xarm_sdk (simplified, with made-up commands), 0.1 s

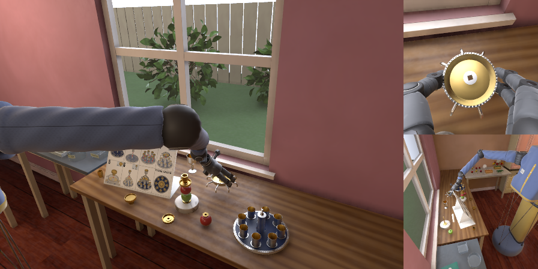R 933 -532 89, 56 -13 -82, -22 -97 1, 99, tips 0 -64 176, 15 60 178, -15 56 178. Base. Camera -63 -1069 898, 75 49 -44, 53 -85 -4
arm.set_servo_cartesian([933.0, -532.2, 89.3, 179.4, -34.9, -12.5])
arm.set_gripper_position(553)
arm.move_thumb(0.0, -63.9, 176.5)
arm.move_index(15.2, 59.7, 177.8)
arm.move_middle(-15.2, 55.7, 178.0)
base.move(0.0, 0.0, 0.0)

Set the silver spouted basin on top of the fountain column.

arm.set_servo_cartesian([926.4, -579.6, 113.4, 179.5, -34.8, -20.6])
arm.set_gripper_position(469)
arm.move_thumb(0.0, -52.9, 176.7)
arm.move_index(15.2, 48.8, 177.9)
arm.move_middle(-15.2, 46.8, 178.0)
